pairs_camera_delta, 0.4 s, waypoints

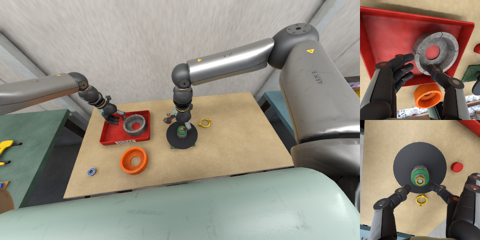R 11 27 650, 0 54 84, -61 -66 43, 37, tips 0 -28 145, 23 100 132, 0 27 147, -23 101 131. L -376 -3 759, 22 52 83, 97 -22 -11, 27, tips 0 23 145, 23 -21 147, 0 -21 147, -23 -21 146. Base. Head -7 56. Camera 739, 0 -55 -83

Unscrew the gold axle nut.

R: position x=+3 y=+17 z=+31 rotation rx=+0.0 ry=+0.0 rz=-0.1 grip=+1 thumb thumb_x=+0 thumb_y=+0 thumb_z=+0 index index_x=+0 index_y=+4 index_z=-4 middle middle_x=+0 middle_y=+0 middle_z=+0 ring ring_x=+0 ring_y=+2 ring_z=-2 | L: position x=+0 y=+0 z=+0 grip=+1 thumb thumb_x=+0 thumb_y=+0 thumb_z=+0 index index_x=+0 index_y=+1 index_z=+0 middle middle_x=+0 middle_y=+0 middle_z=+0 ring ring_x=+0 ring_y=+0 ring_z=+0 | base forward=+0 left=+0 turn_left=+0.0 | head pan=-0.1 tilt=-0.1
